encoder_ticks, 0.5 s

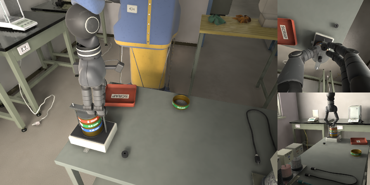R joints 113 7 -109 69 -84 27 138, 897 40 172, 0 0 -100, 98 19 0, 16, tips 0 -20 177, 15 19 178, -15 18 178. Torso joints 458. Base. Camera 1289 267 580, -75 -19 -63, -24 97 -1
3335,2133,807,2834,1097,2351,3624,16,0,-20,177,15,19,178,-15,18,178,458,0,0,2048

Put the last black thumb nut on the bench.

3367,2127,743,2854,1154,2401,3905,0,0,-6,171,15,9,174,-15,10,174,458,0,0,2048
